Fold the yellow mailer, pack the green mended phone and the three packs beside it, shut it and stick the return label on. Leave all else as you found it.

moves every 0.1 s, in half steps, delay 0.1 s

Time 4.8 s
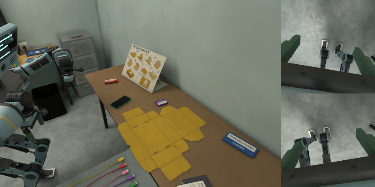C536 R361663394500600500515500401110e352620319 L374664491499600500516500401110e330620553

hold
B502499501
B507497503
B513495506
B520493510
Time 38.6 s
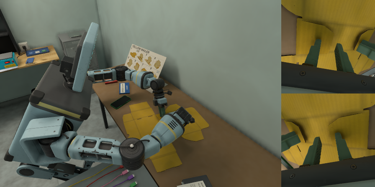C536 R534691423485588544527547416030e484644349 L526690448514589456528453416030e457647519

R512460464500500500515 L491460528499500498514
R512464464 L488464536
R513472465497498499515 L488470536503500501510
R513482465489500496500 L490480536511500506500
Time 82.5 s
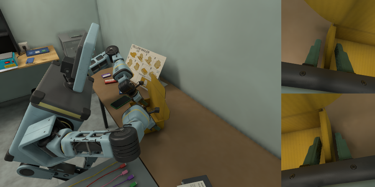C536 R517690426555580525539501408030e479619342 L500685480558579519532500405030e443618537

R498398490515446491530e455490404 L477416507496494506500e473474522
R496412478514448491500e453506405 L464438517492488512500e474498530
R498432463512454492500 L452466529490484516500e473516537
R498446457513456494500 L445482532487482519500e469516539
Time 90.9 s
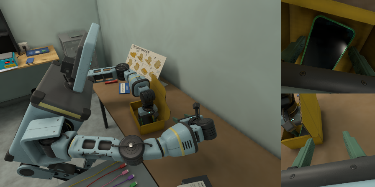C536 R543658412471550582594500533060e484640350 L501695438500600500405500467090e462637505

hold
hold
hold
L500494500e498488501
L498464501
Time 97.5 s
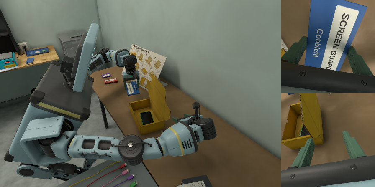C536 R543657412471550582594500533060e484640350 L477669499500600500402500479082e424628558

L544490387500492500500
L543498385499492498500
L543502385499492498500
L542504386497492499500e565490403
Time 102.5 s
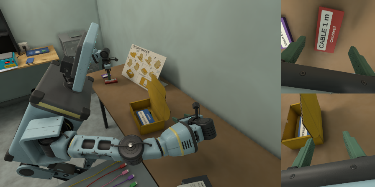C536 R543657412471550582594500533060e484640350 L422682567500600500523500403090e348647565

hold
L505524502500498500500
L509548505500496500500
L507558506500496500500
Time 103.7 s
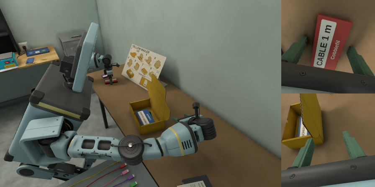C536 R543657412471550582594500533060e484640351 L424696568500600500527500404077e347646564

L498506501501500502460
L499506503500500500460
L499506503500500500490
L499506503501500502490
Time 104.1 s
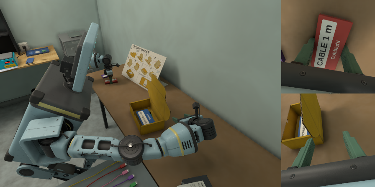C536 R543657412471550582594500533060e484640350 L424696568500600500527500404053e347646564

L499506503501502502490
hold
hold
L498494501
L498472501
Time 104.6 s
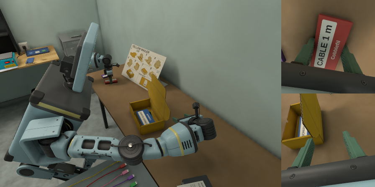C536 R543657412471550582594500533060e484640350 L424696568500600500526500404053e347646564

L502452499500500500500
L502444499e507504501
L500456500
hold
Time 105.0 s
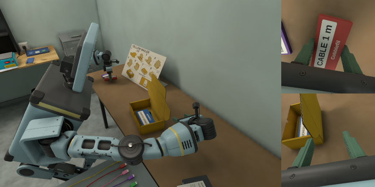C536 R543657412471550582594500533060e484640351 L424686568500600500526500404053e348646565

L500496500
hold
hold
L520492471500510500500
L540484439500522500500
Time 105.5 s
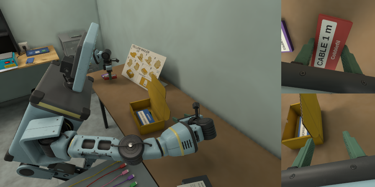C536 R543657412471550582594500533060e484640351 L424685568500600500526500404053e349646565

L555480415500532500500
L564476400500538500500
L567474394500540500500
L569474393497540499500
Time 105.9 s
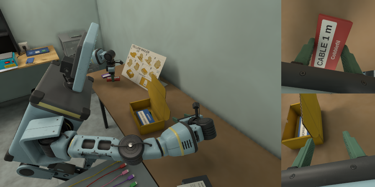C536 R543657412471550582594500533060e484640351 L435681551500600501504501400053e362642569

L569474393497540499500
Re500500500 L567474394500540500500e622464496
L567474394500540500500e625458484
L569472393499540498500e622462474
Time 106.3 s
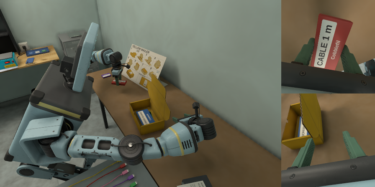C536 R543657412471550582594500533060e484640351 L450675528500600501474500403053e388636571

L567474394497540499500e621466461
L567474394498540501500e621468448
L567476392500540500500e618470436
L566482390499540498500e607474430
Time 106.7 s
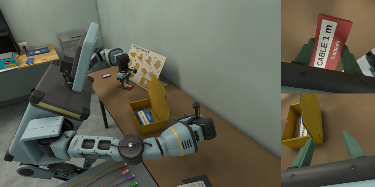C536 R543657412471550582594500533060e484640351 L465669505499600500446500416053e415627562

L566488390499540498500e601482422
L564496391499540498500e593486415
L562502387499540498500e584490410
L560504388501540497500e578496402
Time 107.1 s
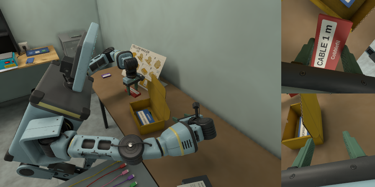C536 R543657412471550582594500533060e484640351 L477667484499600500426499433053e438623545

Re499494498 L558508393501538497500e567502403
L555516404499534498500e556510408
L545536426499524498500e541516426
L535558448499514498500
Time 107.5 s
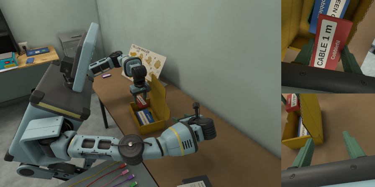C536 R543657412471550582594500533060e484639350 L491668457500600500408500460053e453623523

L526572470499506498500
L518574483
L512560492500500500500
L506542495
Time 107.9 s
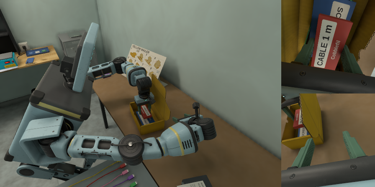C536 R543658412471550582594500533060e484639350 L497683449500600500406500467053e458631515

L503530496
L500526500500500500516e499506503
L501516502
hold
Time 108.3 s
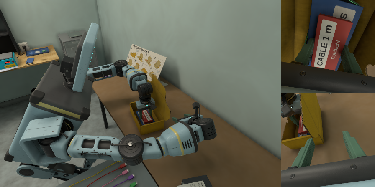C536 R543657412471550582594500533060e484639350 L498690448500600500406500467055e459634514

hold
hold
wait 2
L500494500
L498466501
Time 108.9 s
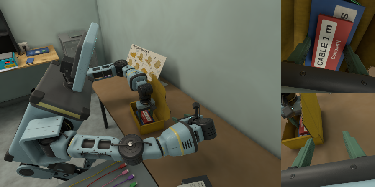C536 R543658412471550582594500533060e484639350 L498691448500600500406500467069e459634514

L496432500
L490408507500496500500
L482406519500492500500e486448518
L468430546500484500500e474460548
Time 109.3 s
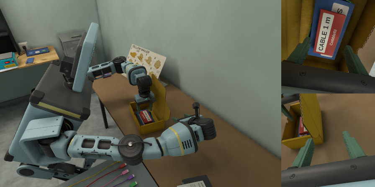C536 R543657412471550582594500533060e484639350 L497678448500600500406500466069e458628515

L455458574500474500500e463478572
L444482597500468500500e446488598
L435496607498464501500
L434500610499462503500
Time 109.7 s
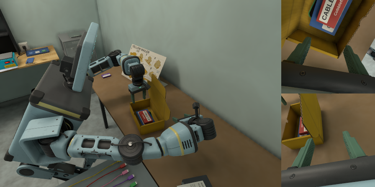C536 R543657412471550582594500533060e484639350 L486667466501600500415501447069e450622530

L433504613501460502521
L433504613501460502500e406510592
L433506613501462502500e397510586
L432510611501462502500
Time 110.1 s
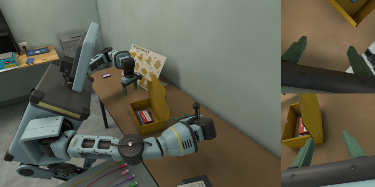C536 R543658412471550582594500533060e484639350 L472668490501600500434500425090e432624551

L432514611501460502500
L432516611499460503500
L432516611499462503500
L434516610500462500500
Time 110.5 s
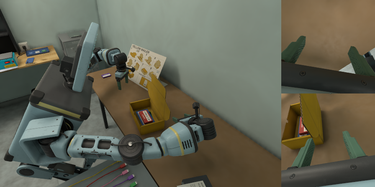C536 R543657412471550582594500533060e484639350 L457671514500600500459500409090e406630566

L432516611502462499500
L432516611501462502500
L432516611501462502500
L434516610501462502500
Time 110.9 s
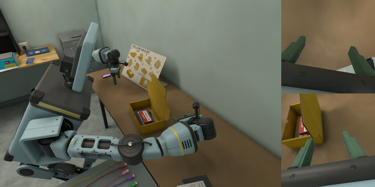C536 R543657412471550582594500533060e484639350 L442674538500600499487499401090e378638571

Re500502500 L433514608501462502500e402532484
L432516611503462501500e413534479
L434516610502462499500
L432516611500462500500e430506477
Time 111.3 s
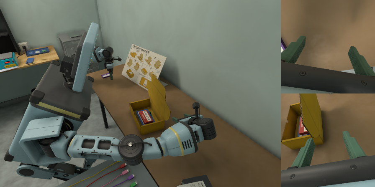C536 R543658412471550582594500533060e484639350 L428678562500600500516500401090e356644568

Re501496502 L434514610501462502500e441488477
L435514607503462501500
L442514598503466501500
L457510573502476499500
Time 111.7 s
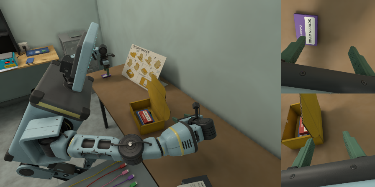C536 R543658412471550582594500533060e484639350 L413681585500600500543500410090e343644563

L472506548502484499500
L487502524501492502500
hold
hold
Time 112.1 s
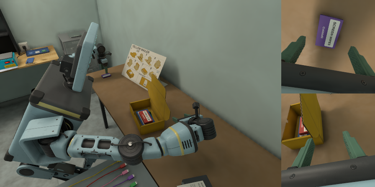C536 R543657412471550582594500533060e484639350 L408682594500600499552500415090e340643561

L502500499502500499500
hold
L500504500
L504524503
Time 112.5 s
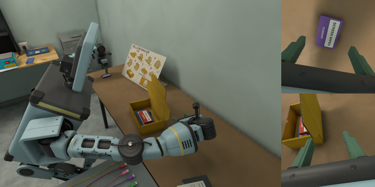C536 R543657412471550582594500533060e484639350 L408682594500600500552500415090e340643561

L506546504
L506556504e500508500
L504554505
L502542504
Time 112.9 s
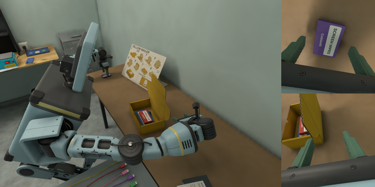C536 R543658412471550582594500533060e484639350 L409692595500600500552500415090e340644561

L500528500
L500514500
hold
L500506500500500500460
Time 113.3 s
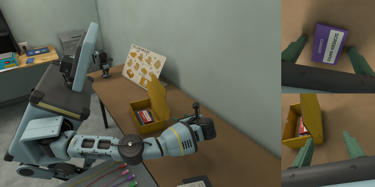C536 R543657412471550582594500533060e484639350 L409696595500600500552500415090e340644561

L500506500501500502460
L500506500501500502460
L499506503500500500460
L499506503502500499460
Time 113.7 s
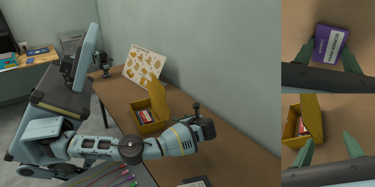C536 R543658412471550582594500533060e484639350 L410696595500600499552499415054e341644561

L499506503502500499490
L499506503500500500490
L499506503500500500490
hold
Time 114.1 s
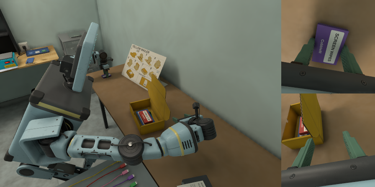C536 R543658412471550582594500533060e484639350 L410696595500600499552500415053e340644561

hold
L499494503
L499472503
L500452500
L501444497e509502505
L502458499
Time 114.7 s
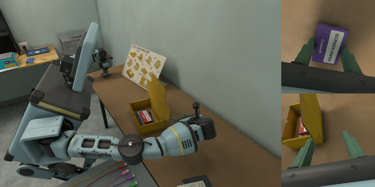C536 R543657412471550582594500533060e484639350 L409692595500600500552500415053e340643561

L501480502
hold
hold
hold
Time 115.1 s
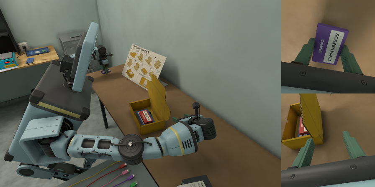C536 R543657412471550582594500533060e484639350 L410685595500600500552500415053e341644562

L517496470
L538490438500502500500
L553484414500504500500
L561480399500504500500e536500516
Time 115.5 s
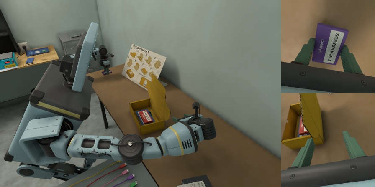C536 R543657412471550582594500533060e484639350 L415684586500600500551500414053e342643562

L563480393500504500500e547502520
L567480392497506499500
L567480392
L566480390497504499500
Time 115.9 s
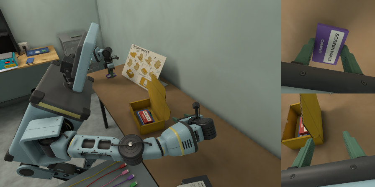C536 R543657412471550582594500533060e484639350 L429679564500600501548501412053e352642566

L566480390497506499500
L566480390
L566480390500504500500
Re500498500 L565482393500506500500e622478501
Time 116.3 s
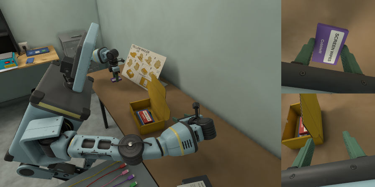C536 R543657412471550582594500533060e484639350 L443675540500600500546500411053e372639571

L565482393
L567478392497504499500
L566480390497506499500
L564482391e623472456
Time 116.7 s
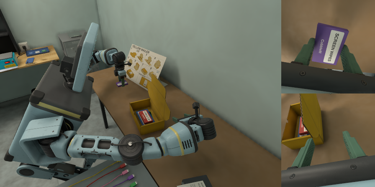C536 R543657412471550582594500533060e484639350 L457671516500600500542500409053e399635569

L565482393500504500500e618470445
L563484393500506500500e611474435
L562488392499506498500e603480428
L564494391499504498500e595484420
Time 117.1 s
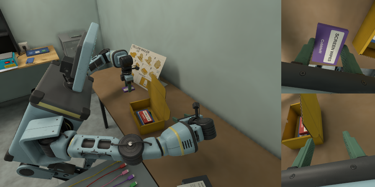C536 R543657412471550582594500533060e484639350 L471667493499600501539501408053e426629557

L566500390499504498500e589486412
L565502393499504498500
L563504393499504498500
L560510397499504498500
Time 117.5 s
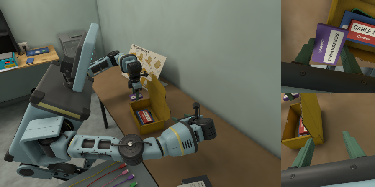C536 R543658412471550582594500533060e484639350 L485667469499600500536501407053e446626537

L553524411499504498500
L546540432499504498500e534512431
L535558457
L523566474
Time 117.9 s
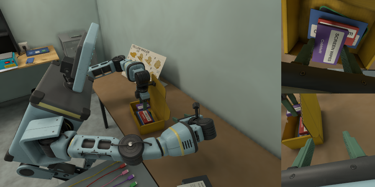C536 R543658412471550582594500533060e484639350 L495673451499600500534500406053e457627518

L515556489
L510538493
L505530497
L500526500500500500516
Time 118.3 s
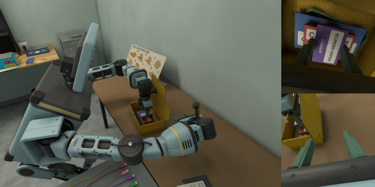C536 R543657412471550582594500533060e484639350 L498684448500600500533500406053e459633514

L499516503
hold
L500500500
hold
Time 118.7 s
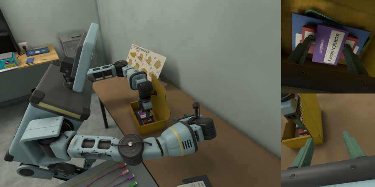C536 R543657412471550582594500533060e484639350 L498687448500600500533500406069e459636514

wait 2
L500494500
L499468498
L496438500499500498491e495462503
L491418509500506496500
L487416519496512491500
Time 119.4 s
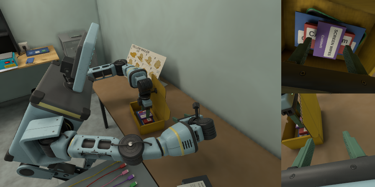C536 R543657412471550582594500533060e484639350 L498680448500600500533499406060e459632514

L483436539492524484500
L478458557489534476500
L474472567486540471500
L472480573486544469500e429520613
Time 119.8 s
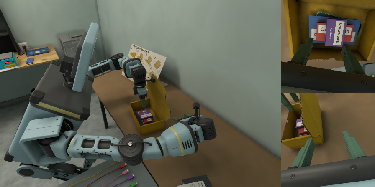C536 R543658412471550582594500533060e484639350 L494666456512599493516491402060e453626527

L473484574485544467500e416526610
L473484574483544468500e405534604
L474482576486544469500e396536595
L474482576486544469500e387534584
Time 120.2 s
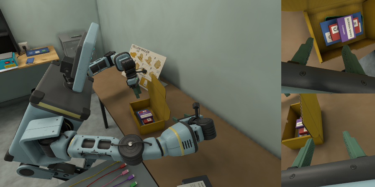C536 R543658412471550582594500533060e484639350 L488662472531592474480480404060e435632550

L473484574485544467500
L475484574485544467500
L489486567485544467500
L507488558485544467500
